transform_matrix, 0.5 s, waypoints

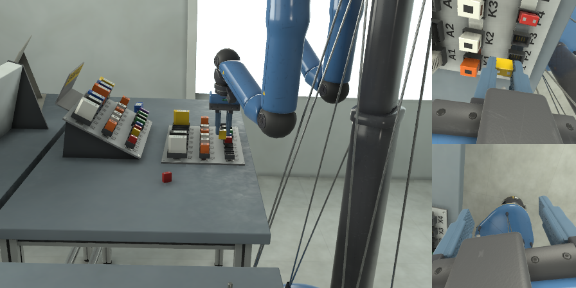R 364 -384 143, 17 -10 -98, -57 -82 -2, 94. L 340 50 83, 2 0 -100, -83 -55 -2, 23. Base. Camera -440 1363 588, 49 -80 -34, -85 -53 4
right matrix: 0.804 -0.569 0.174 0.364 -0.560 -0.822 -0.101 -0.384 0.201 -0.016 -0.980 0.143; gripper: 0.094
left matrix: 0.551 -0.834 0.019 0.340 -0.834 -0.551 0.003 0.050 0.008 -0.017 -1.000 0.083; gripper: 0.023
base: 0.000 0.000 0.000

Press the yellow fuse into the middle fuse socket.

right matrix: 0.809 -0.561 0.173 0.364 -0.552 -0.828 -0.101 -0.384 0.200 -0.014 -0.980 0.143
left matrix: 0.551 -0.834 0.000 0.336 -0.834 -0.551 -0.003 0.015 0.002 0.001 -1.000 0.055; gripper: 0.000
